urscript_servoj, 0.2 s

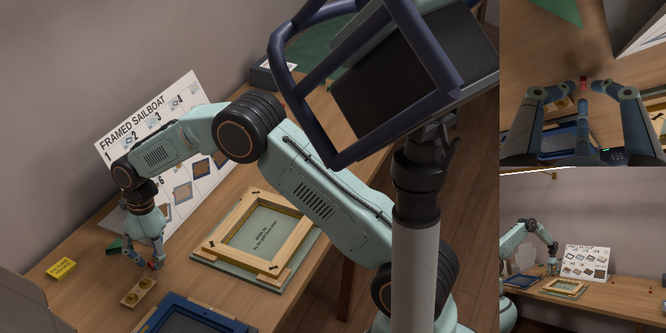R joints 3 45 78 3 54 137, 562 -25 32, -8 4 -100, -78 -62 4, 28, tips 0 -21 147, 20 12 146, -19 11 146. Torso joints 281. Base. Camera -110 740 1021, 38 -71 -59, -88 -47 0
servoj([0.0558, 0.7932, 1.3643, 0.0475, 0.9338, 2.3864])
rq_move(204)
set_thumb([0.000, -0.021, 0.147])
set_index([0.020, 0.012, 0.146])
set_middle([-0.019, 0.011, 0.146])
set_torso([0.281])
set_base([0.000, 0.000, 0.0000])

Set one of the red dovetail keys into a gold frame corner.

servoj([0.0562, 0.8101, 1.3643, 0.0478, 0.9158, 2.3849])
rq_move(219)
set_thumb([0.000, -0.016, 0.147])
set_index([0.017, 0.010, 0.146])
set_middle([-0.016, 0.009, 0.146])
